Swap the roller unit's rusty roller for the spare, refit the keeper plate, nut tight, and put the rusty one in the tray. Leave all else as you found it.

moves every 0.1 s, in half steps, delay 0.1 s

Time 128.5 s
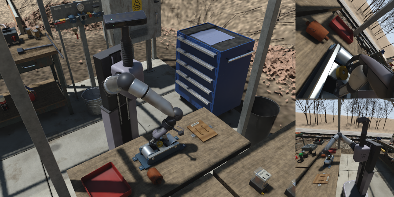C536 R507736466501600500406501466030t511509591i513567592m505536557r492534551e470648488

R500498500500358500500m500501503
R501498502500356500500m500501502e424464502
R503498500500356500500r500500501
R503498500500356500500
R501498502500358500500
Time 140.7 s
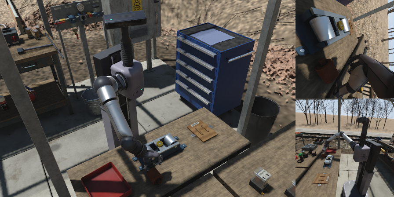C536 R500730424515593465585505552033t512508592i513571592m505537562r492534555e444648480

Rt501499503i500502504m500500504
Rt501494509i502508511m499503519
Rt501488512i503514512m499522537
Rt502484508i504515507m500544537
Rt501488503i505506503m501547523
Rt499494500i504503500m501531506
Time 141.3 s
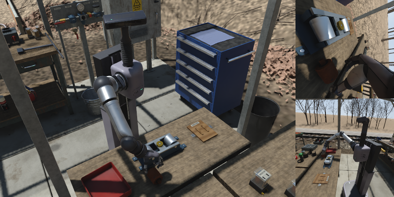C536 R500730424515593465586505552071t514494604i516588604m504566604r492534555e444648480

Rm501515500
hold
R500502503t499504501i501496501m500496500
R500518503498496501500m500496500e508510494
R500540503498494501500t500506501i500494501m500496500e510522487
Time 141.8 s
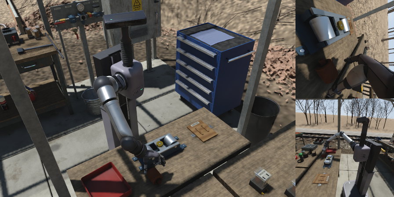C536 R500730424515593465586505552081t513492604i520586605m505586606r492534555e444648480

R501556502t500506500i500495500m500496500
R501564502
R501562502500498500500t500509501i500497501m500496500r500500499
R500554503t500501500i500499500m500498500r500499500
R500538503t500499500
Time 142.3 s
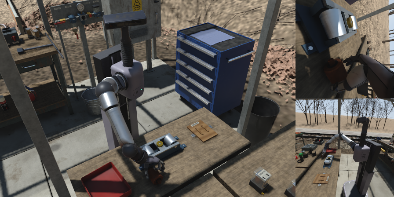C536 R500741424516593466584506554066t513502605i520580606m505580606r492534555e446654477

Rr500500501
hold
Ri500501500
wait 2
Rt500504500i500496500m500496500
hold
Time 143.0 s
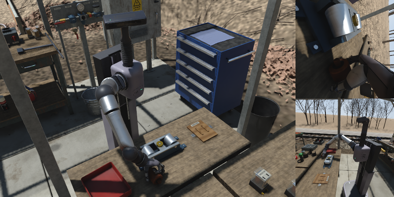C536 R500745424516593466584506554068t513499605i520580606m505580606r492534556e446657475

Rm500495500
Rt500503500i500497500m500495500
Rt500504500i500496500m500495500
Rm500495500
Rt500504500i500497500m500495500
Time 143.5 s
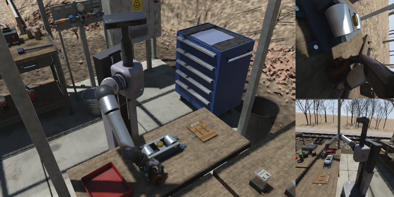C536 R500745424516593466584506554056t513505605i520574606m505573606r492534556e446657475

Rt500500499i500496500m500500499
Rt500499500
Ri500496500
Rt500509500i500497500m500495500r500500499
Rt501526496i499489499m500487498r500500498
Rt503540489i498481497m500480495r500500497
Rt504542487i498479496m499479494
R500486503t504542486i498477495m499476493r500500498
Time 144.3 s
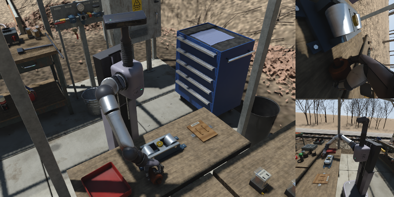C536 R500745424516593466584506554049t513509604i520570606m506571605r492534554e446657475

R501468504r500500498
R500436503r500500498
R500398503498502501500r500500498
R481380502497502503500t500543485m500478493r500500498
R449380500497502505500e479436540
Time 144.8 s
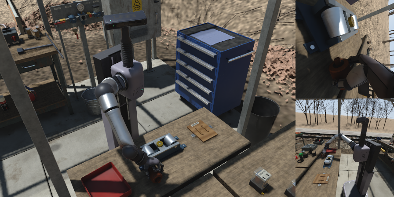C536 R500739424516593466584506554048t516509605i520569605m505570605r492534551e445653477

R412406494497502505500t499543485r500500498e460450533
R382440488497502505500e448468522
R365468483
R357484482498502504500r500501499
R357490482498502504500
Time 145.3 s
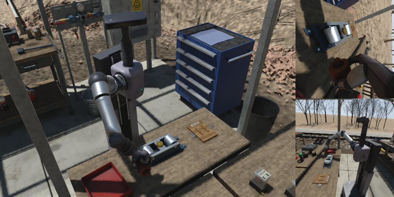C536 R484724421512592464584509553048t515509605i520569605m506570605r492534548e437644483

R358492484497502505500
R359496485497502505500
R362502486497502505500t500543485r500501499e448520499
R383516487e459526494
R420530493498502504500
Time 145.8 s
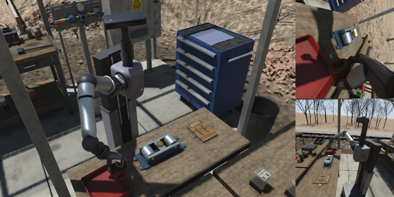C536 R456724417510592462585512552048t514509605i520569605m506570605r492535548e424646484

R458532498
R484520503497502503500
R495506504
hold
hold
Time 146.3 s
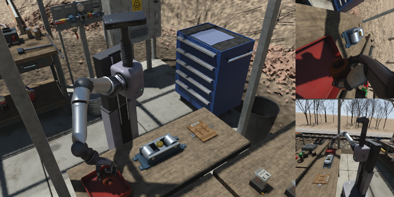C536 R445731415508592461585514551048t514509605i520569605m506570605r492536547e420650483

hold
hold
hold
R502488509t500542485i499477495
hold
hold
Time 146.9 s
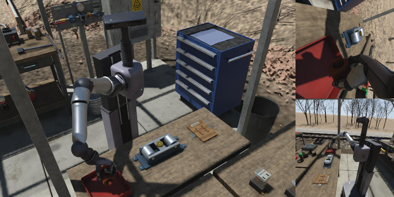C536 R445731415507592461585514550048t513509605i521569605m506570605r492536547e420650483

hold
hold
R501516504500498500500
R501540504
R499558506
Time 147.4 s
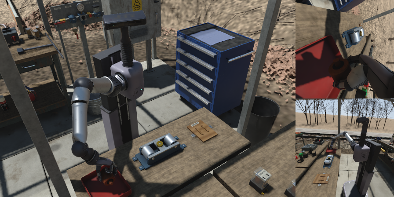C536 R445732415508592461585514551048t511509604i522569605m507570605r492536547e420650483

R498558504
R499546506t504543486i497478496m498477493
R501534507
hold
hold
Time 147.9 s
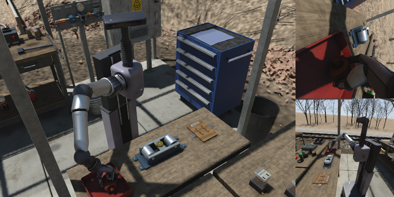C536 R445744415508592461585514551048t512509605i522569606m506570605r492536547e419657480

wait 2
Rt504543485i497478495
hold
R500496503
R501502502t504540488i497480496m499479494
Rt502519497i499491499m499490498
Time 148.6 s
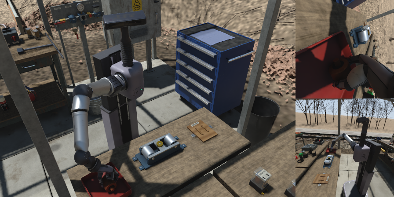C536 R445744416508592461585514551048t512509605i521569606m506570605r492536547e419657479

R501500502t500499500i501500500m500501500
Rt500499500i501502500m500502500
R500498503t500498500i500503500m500503500
R500496503t500498499i500504500m500504500
Rt500491499i500509500m500509500r500499503
